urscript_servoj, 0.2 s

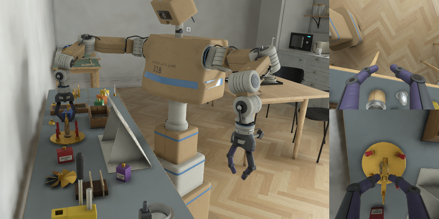R joints 98 37 -120 72 -67 14 -27, 457 -372 110, -1 1 -100, -89 46 1, 16, tips 0 -16 146, 0 16 146. L joints 114 63 -132 68 -74 17 -11, 368 582 156, 0 0 -100, 26 97 0, 27, tips 0 22 146, 0 -21 146. Torso joints 531. Base. Camera 1186 983 653, -70 -64 -31, -68 73 3
servoj([1.7147, 0.6475, -2.0867, 1.2601, -1.1738, 0.2429, -0.4652]) # right
rq_move(223) # right
set_thumb([0.000, -0.016, 0.146]) # right
set_index([0.000, 0.016, 0.146]) # right
servoj([1.9826, 1.1021, -2.2983, 1.1919, -1.2856, 0.2973, -0.1930]) # left
rq_move(201) # left
set_thumb([0.000, 0.022, 0.146]) # left
set_index([0.000, -0.021, 0.146]) # left
set_torso([0.531])
set_base([0.000, 0.000, 0.0000])

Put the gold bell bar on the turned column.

rq_move(208) # right
set_thumb([0.000, -0.020, 0.146]) # right
set_index([0.000, 0.021, 0.146]) # right
rq_move(202) # left
set_base([0.000, 0.000, 0.0004])
